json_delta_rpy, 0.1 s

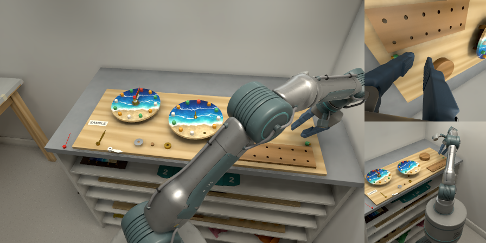R 508 -406 98, 15 40 -90, 40 81 43, 26. Base. Camera -201 -171 789, 68 19 -71, 21 -98 -5

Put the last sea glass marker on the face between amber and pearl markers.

{"arm": {"position": {"x": 1.1, "y": -16.7, "z": -8.1}, "rotation": {"roll": -3.4, "pitch": 1.2, "yaw": 4.0}}}
